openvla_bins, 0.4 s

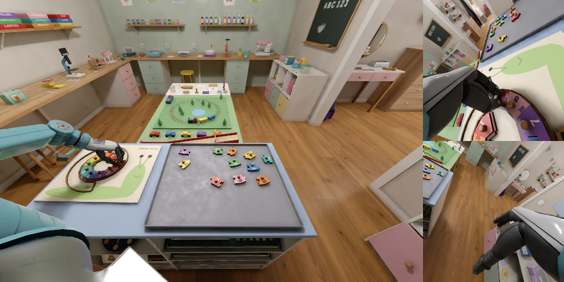R 521 225 10, 0 76 65, 49 -57 66, 96, tips 15 -12 123, 21 106 124, 4 106 125. L -437 93 647, 2 76 65, -87 33 -37, 5, tips 15 -35 124, 24 -54 126, 6 -56 126. Base. Head 29 41. Camera 529, 0 -76 -65

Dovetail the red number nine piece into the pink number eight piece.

128 128 128 128 128 128 255 128 128 128 128 128 128 128 128 128 128 122 123 128 128 128 52 128 135 128 128 119 128 128 121 128 128 128 128 128 128
